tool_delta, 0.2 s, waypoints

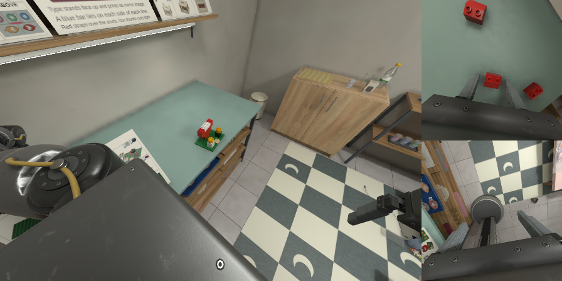R 327 296 33, 0 100 0, 77 0 -64, 110. L -675 628 308, 21 98 -2, -6 0 -100, 52. Base. Head 40 47. Camera 645, 1 74 67, 100 -1 0

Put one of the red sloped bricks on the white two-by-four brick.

R500500499500500500500 L500501500500500500458 B500500500
